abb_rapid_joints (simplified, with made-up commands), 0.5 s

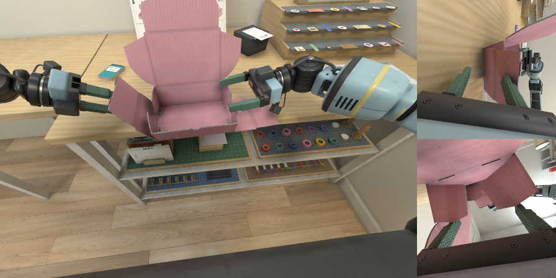R joints 114 47 -87 85 -15 54 -86, 577 -102 884, -6 98 -17, -100 -5 7, 106. L joints 108 59 -70 96 -54 54 -165, 586 202 873, 21 -83 -52, -22 -56 80, 60. Torso joints 270. Base. Camera 228 -8 1161, 59 -7 -80, -11 -99 0
T_ROB_R: MoveAbsJ [113.9,46.6,-87.1,85.1,-15.2,54.2,-86.4], v10, fine, tool0;
T_ROB_R: g_MoveTo 106.4;
T_ROB_L: MoveAbsJ [107.8,59.4,-70.1,96.1,-54.4,53.9,-164.8], v10, fine, tool0;
T_ROB_L: g_MoveTo 60.3;
Set_torso [269.6];
Set_base [0.0,0.0,0.0];

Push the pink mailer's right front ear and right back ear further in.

T_ROB_R: MoveAbsJ [112.2,46.6,-86.0,84.9,-16.0,53.7,-89.9], v20, fine, tool0;
T_ROB_R: g_MoveTo 80.8;
T_ROB_L: MoveAbsJ [107.8,59.3,-70.1,96.1,-54.4,53.9,-164.8], v10, fine, tool0;
